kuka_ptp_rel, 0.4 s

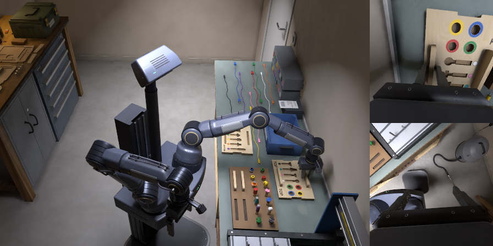R joints -27 -11 -21 97 -24 96 5, 312 -318 358, 0 0 -100, 0 -100 0, 110. L joints 20 61 1 43 -21 70 -75, 623 424 39, 0 0 -100, -88 -48 0, 24. Torso joints 537. Base. Camera 685 -892 1426, -39 64 -66, 85 52 0

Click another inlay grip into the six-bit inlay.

L: PTP_REL {A1 -0.25, A2 -0.78, A3 0.03, A4 -0.01, A5 0.06, A6 0.82, A7 -0.03}
